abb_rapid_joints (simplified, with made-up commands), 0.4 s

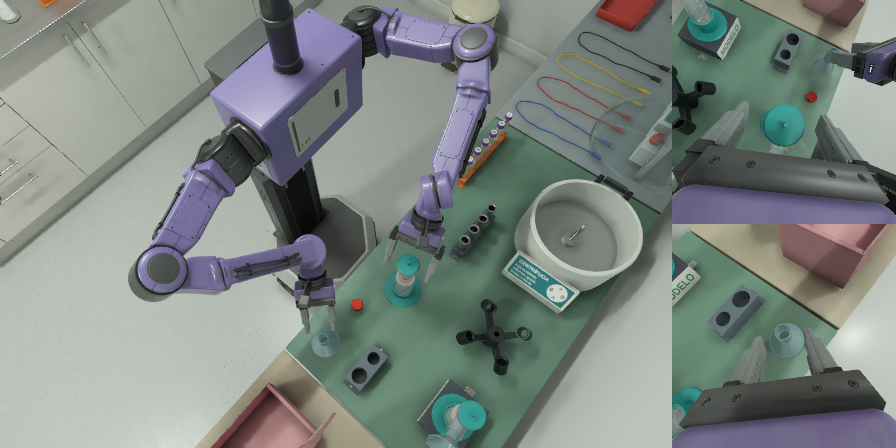R joints 127 67 21 139 5 95 100, 407 -355 97, 47 -46 -75, -69 -72 0, 54. L joints 104 14 72 91 95 48 -18, 500 -127 206, 13 -55 -83, -97 -23 0, 94. Torso joints 827. Base. Camera 645 -454 1202, -32 28 -91, 76 65 -7
T_ROB_R: MoveAbsJ [126.5,67.0,20.8,139.3,4.8,94.8,99.5], v10, fine, tool0;
T_ROB_R: g_MoveTo 54.2;
T_ROB_L: MoveAbsJ [104.4,14.3,71.9,91.3,94.6,48.2,-18.3], v10, fine, tool0;
T_ROB_L: g_MoveTo 94.0;
Set_torso [827.0];
Set_base [0.0,0.0,0.0];

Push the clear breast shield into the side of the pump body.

T_ROB_R: MoveAbsJ [126.0,71.9,15.8,136.7,-0.9,84.1,96.1], v50, fine, tool0;
T_ROB_L: MoveAbsJ [108.0,18.7,73.2,95.6,95.6,50.8,-18.3], v60, fine, tool0;
